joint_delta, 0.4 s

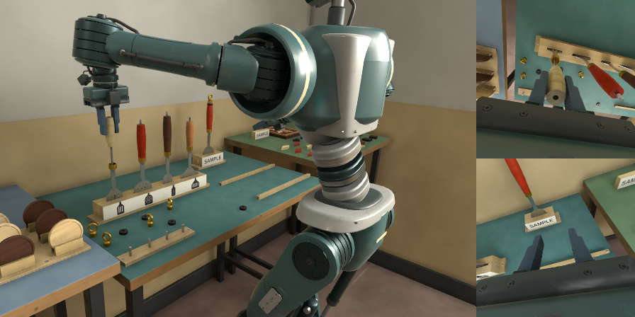R joints 32 78 -61 129 0 -54 87, 474 -331 207, 87 -7 -50, -9 -100 0, 42. L joints 101 45 -105 79 100 -84 -146, 543 279 266, 1 -3 -100, 1 -100 3, 26. Torso joints 423. Base. Camera -373 782 502, 62 -72 -30, -75 -66 4

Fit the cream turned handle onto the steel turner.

R500501500500500500500500 L466491466502479558511474 B500500500
